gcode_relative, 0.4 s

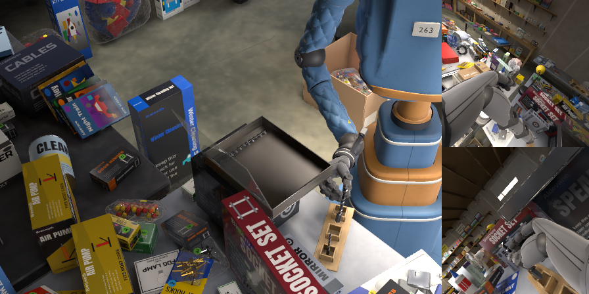R 435 -259 148, 96 27 0, 26 -95 17, 5, tips 17 34 123, 24 56 124, 6 55 125, -13 42 57. L 581 81 520, -6 -86 -50, -99 -2 16, 96, tips 17 13 122, 29 -106 124, 6 -107 125, -18 -107 121. Camera 1415 -425 1311, -70 -10 -71, -8 100 -6

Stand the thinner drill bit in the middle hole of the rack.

T1 G91 G1 X14.1 Y-11.5 Z-2.6 A2.3 B0.5 C-3.5 S0.0
T1 M100 (middle) 0.0 -1.3 -1.1
T1 M100 (ring) -0.1 1.0 0.1
